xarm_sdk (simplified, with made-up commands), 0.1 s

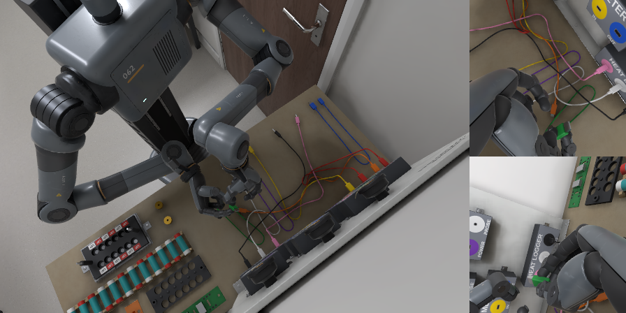R 457 -170 137, 94 32 6, 31 -83 -47, 2, tips 16 37 122, 24 56 124, 6 54 124, -13 42 56. L 468 -145 162, -2 -68 -73, -35 -68 64, 15, tips 17 -24 107, 26 -68 109, 6 -44 75, -13 -40 67. Base. Camera 587 -229 911, -25 23 -94, 82 56 -8
right.set_servo_cartesian([457.4, -170.2, 137.3, -83.1, -61.9, -77.1])
right.set_gripper_position(21)
right.move_thumb(16.5, 36.5, 122.4)
right.move_index(24.3, 56.3, 124.3)
right.move_middle(5.6, 54.5, 124.0)
right.move_ring(-13.5, 41.9, 56.4)
left.set_servo_cartesian([468.3, -145.1, 161.6, 138.9, -13.0, -16.0])
left.set_gripper_position(135)
left.move_thumb(17.0, -24.2, 107.4)
left.move_index(25.9, -68.1, 109.3)
left.move_middle(5.6, -43.9, 74.8)
left.move_ring(-13.1, -40.3, 66.7)
base.move(0.0, 0.0, 0.0)

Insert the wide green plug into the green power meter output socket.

right.set_servo_cartesian([457.6, -170.5, 137.3, -83.0, -61.9, -77.2])
right.set_gripper_position(0)
right.move_thumb(22.0, 72.0, 103.2)
right.move_index(22.4, 35.5, 114.4)
right.move_middle(5.6, 37.2, 113.3)
right.move_ring(-13.3, 41.9, 56.3)
left.set_servo_cartesian([472.6, -137.3, 163.2, 139.8, -12.2, -17.7])
left.set_gripper_position(134)
left.move_index(25.9, -67.1, 108.3)
left.move_middle(5.6, -44.1, 74.5)
left.move_ring(-13.2, -40.5, 66.2)
base.move(0.1, 0.0, 0.0)
